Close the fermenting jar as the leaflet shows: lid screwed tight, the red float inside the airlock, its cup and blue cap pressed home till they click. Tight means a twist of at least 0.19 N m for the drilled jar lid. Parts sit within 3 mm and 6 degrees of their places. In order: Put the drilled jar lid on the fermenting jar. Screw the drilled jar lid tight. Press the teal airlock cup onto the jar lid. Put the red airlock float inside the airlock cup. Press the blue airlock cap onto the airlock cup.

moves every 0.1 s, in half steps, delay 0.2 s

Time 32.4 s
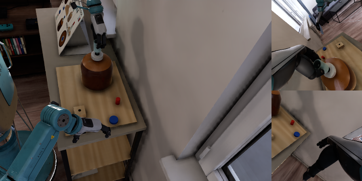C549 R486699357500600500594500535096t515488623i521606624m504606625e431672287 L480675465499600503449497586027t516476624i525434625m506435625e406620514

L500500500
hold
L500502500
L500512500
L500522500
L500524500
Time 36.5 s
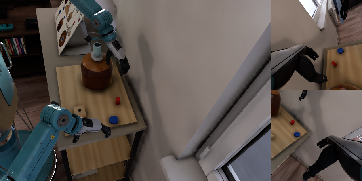C549 R486699358500600500594500535096t515488623i521606624m504606625e431673287 L504690440499600501415498552069t515495624i524412625m506411625e426618491

L522604462499468497500e519582448
L516594470499474497500
L512580476500482497500
L506554487500488497500
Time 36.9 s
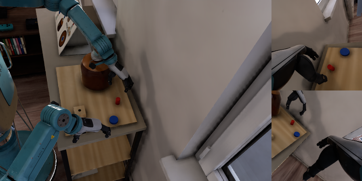C549 R486699358500600500594500535096t515488623i521606624m504606625e431672287 L510711432499600500405499530069t515495624i524412625m506411625e432632479

L502530494
L500512500
hold
hold
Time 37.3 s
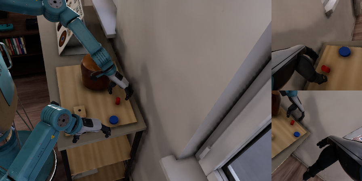C549 R486699358500600500594500535096t515488623i521606624m504606625e431672287 L511721429500600500403500523069t515495624i524412625m506411625e433641473

hold
hold
L500518500t500492500i500505500m500506500
L500534500t500487500i500511500m500511500e494534491
L498536499t500487500i500512500m500512500e491540492
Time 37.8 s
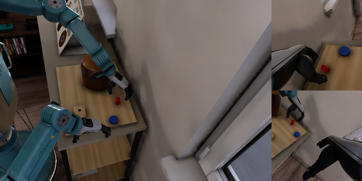C549 R486699357500600500594500535096t515488623i521606624m504606625e431672287 L511721429500600500403501523069t515495624i524412625m506411625e433641473

L498528499t500489500i500512500m500512500e493530493
L500516500t500490500i500512500m500512500e495520497
L500508500t500491500i500513500m500512500e497514501
Lt500491500i500506500m500505500
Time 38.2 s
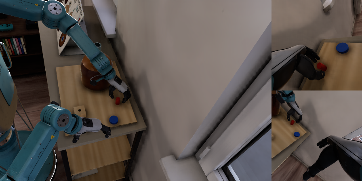C549 R486699358500600500594500535096t515488623i521606624m504606625e431672287 L510728429500600500403500523039t515480624i524426626m506426625e432648471

Lt500495500i500505500m500506500
Lt500497500
Lt500501500m500501500
L500496500t501491498i499506498m500504498
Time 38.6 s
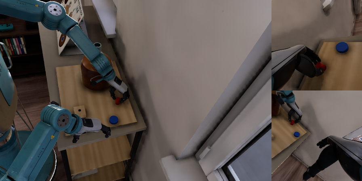C549 R486699358500600500594500535096t515488623i521606624m504606625e431672287 L511729429500600500403500523021t515472624i524436626m506435626e431650471

L500488500t502481494i498510497m500509496
L501468503t502477492i498512496m500511495
L497448508t502481494m499509497
L491426516t502484495i499510497m499508497
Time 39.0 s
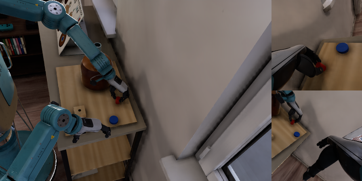C549 R486699357500600500594500535096t515488623i521606624m504606625e431672287 L511727429500600500403500523015t515468624i523439625m506438625e432649471

L485410521t502485495i499509497m499507497
L481402528t501488496i499507498m500505498e491430555
L477398533t501490497i499505498m500504498
L472400537t501492498i499504499m500503499
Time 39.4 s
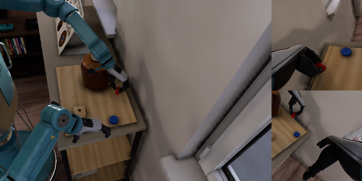C549 R486699358500600500594500535096t515488623i521606624m504606625e431672287 L508710433501600500403501523014t515468624i524439625m506439625e431640480

L470402540t501493498
L465406544501500503500
L461408549e459440552
L456412552e451440553
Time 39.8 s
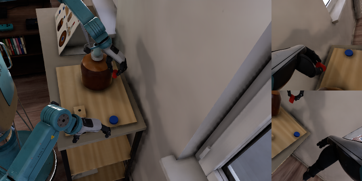C549 R486699358500600500594500535096t515488623i521606624m504606625e431672287 L503689441501600500403501523016t515469624i524439625m506438625e426626493

L451418556
L446428560
L441438564
L441456561
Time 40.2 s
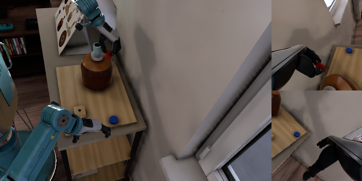C549 R486699357500600500594500535096t515488623i521606624m504606625e431673287 L493671452501600500403501523016t515469624i524439625m506438625e416615504

L446472553
L463488535
L482496519
hold
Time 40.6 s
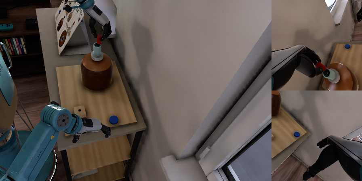C549 R486699358500600500594500535096t515488623i521606624m504606625e431672287 L481662464501600500403501523016t515469624i524439625m506438625e402611515

L499502502
hold
hold
hold
L500510500497500501500e499498502
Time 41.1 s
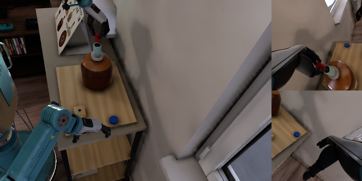C549 R486699357500600500594500535096t515488623i521606624m504606625e431672287 L480663466500600500403500523016t515469624i524439625m506438625e399611517

L500520500496500499500
L500524500
L500524500
L501524498
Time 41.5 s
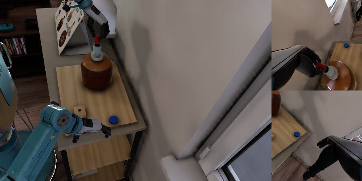C549 R486699357500600500594500535096t515488623i521606624m504606625e431673287 L480665465500600498403501523016t515469624i524439625m506438625e399612517

L499526497
L500526500
L499522502
L499514502
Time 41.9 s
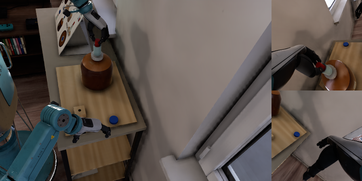C549 R486699357500600500594500535096t515488623i521606624m504606625e431673287 L480671465500600498403501523016t515469624i524439625m506438625e399614518

L500508500
hold
hold
L500500500
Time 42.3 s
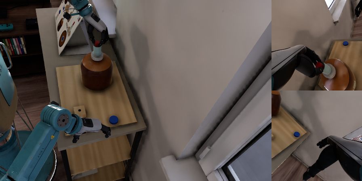C549 R486699357500600500594500535096t515488623i521606624m504606625e431673287 L480673465500600498403501523016t515469624i524439625m506438625e400616518

hold
Lt501494499m500503499
L500502500t500498500i500501500m500501500
Lt500501500i500499500m500499500
L500502500t500501500i500498500
L500498500t500502500i500498500m500498500
L500488500t500502500i500497500m500497500
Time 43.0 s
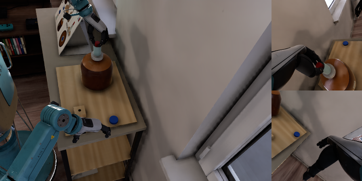C549 R486699357500600500594500535096t515488623i521606624m504606625e431673287 L480674465500600498403501523017t515470624i524438626m506437625e400616518

L500476500
L500462500i500497500m500498500
L500452500m500498500
L500460500t501501500e498476496
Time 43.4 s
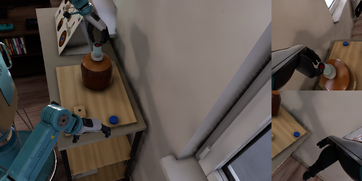C549 R486699358500600500594500535096t515488623i521606624m504606625e431673287 L480671465500600498403501523023t514472624i524435626m506435625e399615518

L500474500
L500488500
hold
hold
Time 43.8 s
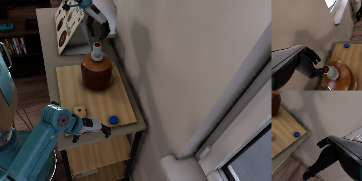C549 R486699357500600500594500535096t515488623i521606624m504606625e431672287 L480663465500600498403501523025t515473624i524433626m506433625e399611517

L502506494t500503500i499497500m500497500
L504514483t500509500i499491500m500492500
L511532464t500514500i500486500m500487500
L520548443t500517500i500483500m500484500
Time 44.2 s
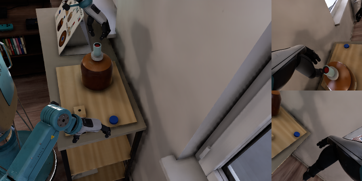C549 R486699358500600500594500535096t515488623i521606624m504606625e431672287 L480664465500600498403501523029t515475624i524432626m506431625e399611517

L529562430t500518500i500483500m500482500
L535570425t500518500i500483500m500482500
L538574424500504500500t500513500i500488500m500487500e564530447
L541576426500508500500
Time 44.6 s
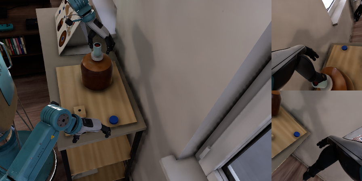C549 R486699357500600500594500535096t515488623i521606624m504606625e431672287 L485675452500600498403500523069t515495624i524411626m506411625e408615512

L546576430501512498500
L548578431501516498500t500501500
L547578433501516498500
L547578433501516498500
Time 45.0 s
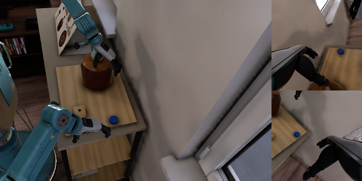C549 R486699357500600500594500535096t515488623i521606624m504606625e431672287 L494691437499600499404500530088t515505624i524402626m506401625e422623499

L542580432501516498500e534552419
L539580430501514498500e529554413
L533578428501510496500e521568410
L525578425501506496500e505584409
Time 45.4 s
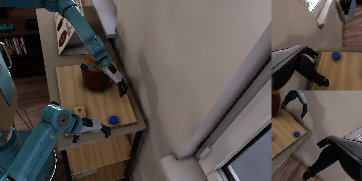C549 R486699358500600500594500535096t515488623i521606624m504606625e431672287 L503708422499600500409499541089t515505624i524402626m506401625e431635482

L516570431e494582413
L509560441e490568420
L505540462e490542444
L501522481e492522470
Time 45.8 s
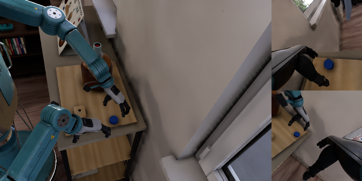C549 R486699357500600500594500535096t515488623i521606624m504606625e431672287 L507723406500600500410500544089t515505624i524402626m506401625e433651463

L501508496500500500500e495510489
hold
hold
hold
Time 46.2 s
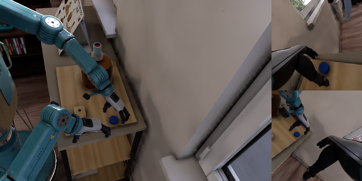C549 R486699358500600500594500535096t515488623i521606624m504606625e431672287 L508728403500600500410500544089t515505624i524402626m506401625e431657455

L500500500
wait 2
L500518500t500497500i500501500m500503500
L498532499t500491500i500507500m500508500e488526479
L498534499t500488500i500510500m500512500
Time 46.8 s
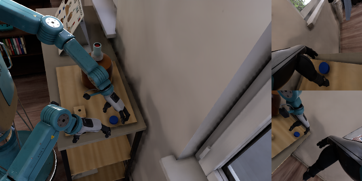C549 R486699358500600500594500535096t515488623i521606624m504606625e431672287 L508728403500600500410500544089t515505624i524402626m506401625e431657455

L498528499t500488500i500510499m500512500
L500516500t500488500i500510500m500512500
L500508500t500489500i500511500m500512500
L501502498t500489500i500512500m500512500
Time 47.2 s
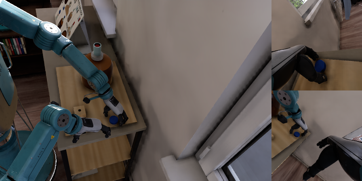C549 R486699357500600500594500535096t515488623i521606624m504606625e431672287 L507735402500600500410500544064t515492624i524413625m506414625e429661450

Lt500490500i500511500m500512500
Lt500491500i500512500m500511500
Lt500498500i500506500m500501500
L499498502t501495499i500503499m500504498
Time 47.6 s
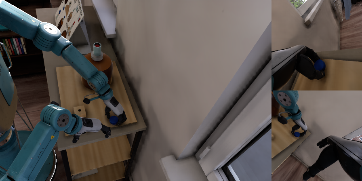C549 R486699357500600500594500535096t515488623i521606624m504606625e431672287 L508735402500600500410500544039t515481625i524427626m506427626e429661449

L499490502t502479495i499508497m500510496
L499468504t503466489i498515496m500516494
L500444510t503463487i498517495m500517494
L497424525501500503500t503463487i497519495m499519493
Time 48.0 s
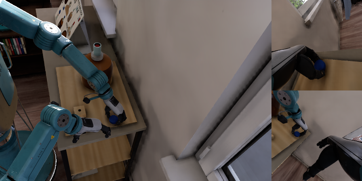C549 R486699357500600500594500535096t515488623i521606624m504606625e431672287 L507733402500600500410500544036t515480624i524429625m506429625e429661450

L494412540502500504500m499520493e512454574
L491406552502500504500e508448579
L486408559503500507500t503463486m500519493e501450576
L482410565502500508500e495450574
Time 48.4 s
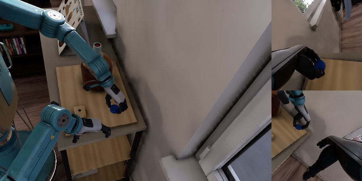C549 R486699358500600500594500535096t515488623i521606624m504606625e431672287 L507717409499600501410499544034t515479624i524429625m505430625e431655463

L478414570503500507500
L474418572503500507500
L472422575503500507500
L468424578503500507500
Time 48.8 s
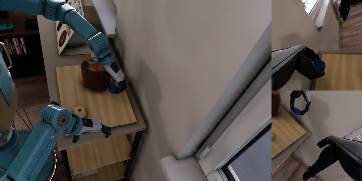C549 R486699357500600500594500535096t515488623i521606624m504606625e431672287 L503698423495600503410494544034t515478624i524429625m506430625e430644479

L464428580503502507500
L460434582503502507500e463460564
L459438584501500506500e458462564
L455442586
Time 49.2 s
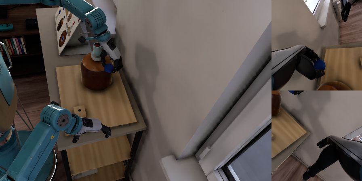C549 R486699358500600500594500535096t515488623i521606624m504606625e431672287 L495682439492600505411490544034t515478624i524429625m506430625e425636494

L451448585
L452456576
L458466564
L472480544
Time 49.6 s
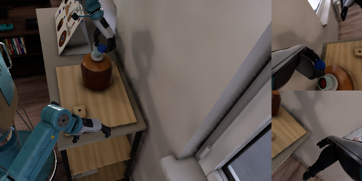C549 R486699358500600500594500535096t515488623i521606624m504606625e431673287 L485670457490599505411489544034t515478624i524429625m506430625e414630508

L486492524
L494498508
hold
hold
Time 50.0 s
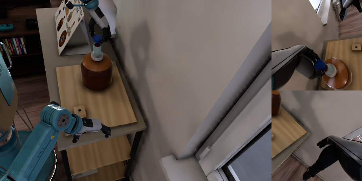C549 R486699358500600500594500535096t515488623i521606624m504606625e431673287 L480666465490599505411489544034t515478624i524429625m506430625e406628515

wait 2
L506514499504500505500
L508528498506500509500
L507532497
L501528498
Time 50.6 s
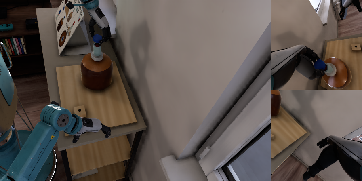C549 R486699358500600500594500535096t515488623i521606624m504606625e431673287 L480667465488599506411487543034t515478624i524429625m506430625e407628514

L500518500t502464486
L500512500
L499508502
L496504502
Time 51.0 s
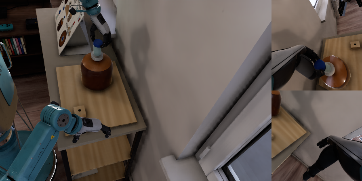C549 R486699358500600500594500535096t515488623i521606624m504606625e431673287 L481673465486599508411484543034t515478624i524429625m506430625e408631513

L493500503498500499500
L493502503496500495500e485498511
L495502504494500488500
L495504504493500483500
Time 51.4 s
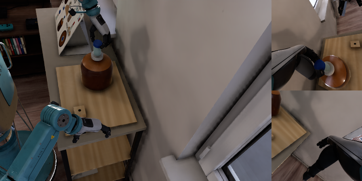C549 R486699357500600500594500535096t515488623i521606624m504606625e431673287 L480674465486599507411484543034t515478624i524429625m506429625e407631514

L495506504491500482500
L496508502491500484500
hold
L500502500499500497500
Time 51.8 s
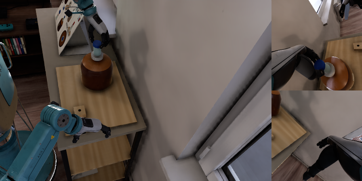C549 R486699357500600500594500535096t515488623i521606624m504606625e431673287 L480675466497600502410496544034t515478624i524429625m506429626e401633518

hold
hold
L500508500
L500516500
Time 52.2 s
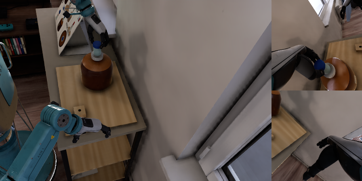C549 R486699357500600500594500535096t515488623i521606624m504606625e431673287 L480675466501600500410501544034t515478624i524429625m506429626e399634519

L502516501
L500518500
L500522500
L502522501
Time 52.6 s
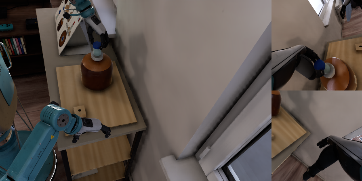C549 R486699357500600500594500535096t515488623i521606624m504606625e431672287 L480677466502600500410501544034t515478624i524429625m506429625e399635519

hold
Lt504463487
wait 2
L499508502
L499498502
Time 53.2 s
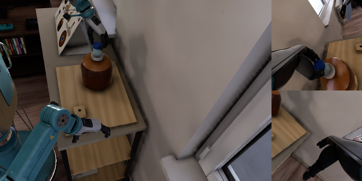C549 R486699357500600500594500535096t515488623i521606624m504606625e431673287 L480677465502600500410502544034t515479624i523430625m506430625e399635519

L502496501
L500494500
hold
hold
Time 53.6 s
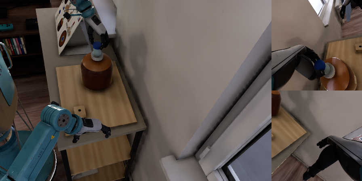C549 R486699357500600500594500535096t515488623i521606624m504606625e431673287 L480677465501600500410501544034t515479624i524430625m506430625e400635519

Lt502472492i499515496m500514495
L500498500t501490498i500505499m500505498
Lt500501500i500499500m500499500
L500500500t500501500i499498500
Lt500501500i499498500m500498500
L500498500t500501500i499498500m500498500
L499492502t500505500i500495500m500494500
L499482502t500510500i500490500m500490500
L496464499t500513500i500486500m500486500
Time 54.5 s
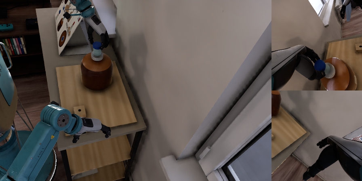C549 R486699357500600500594500535096t515488623i521606624m504606625e431672287 L480676465501600500410501544040t516482624i523427626m506427626e400635519

L487444498i500489500m501488500
L466430496
L447426495499500502500e471460517
L443432494i500499500
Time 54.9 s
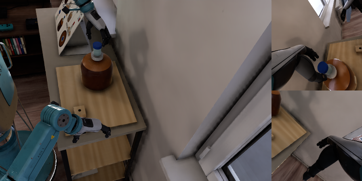C549 R486699357500600500594500535096t515488623i521606624m504606625e431673287 L479669465501600500410501544066t515494624i523413626m506413626e399632519

L449448493
L465468495
L481484499
L493494500
